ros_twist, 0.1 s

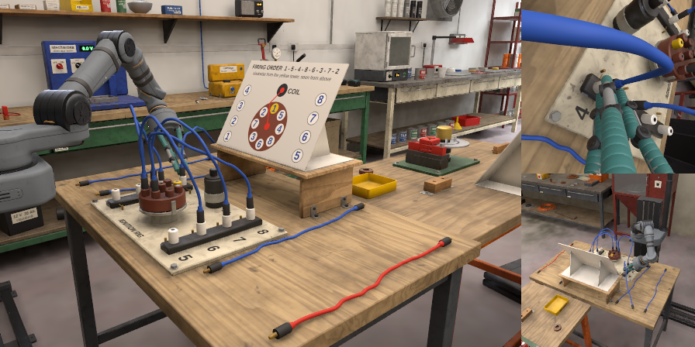R 537 61 81, -7 -72 -69, -9 -69 72, 18. Base. Camera -45 -1110 446, 58 76 -29, 79 -61 -1

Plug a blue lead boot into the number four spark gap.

twist: {linear: {x: -0.001, y: 0.001, z: -0.008}, angular: {x: 0.07, y: 0.00, z: 0.02}}
gripper: {position: 0.000}
cmd_vel: {linear: {x: 0.000, y: 0.000}, angular: {z: 0.00}}
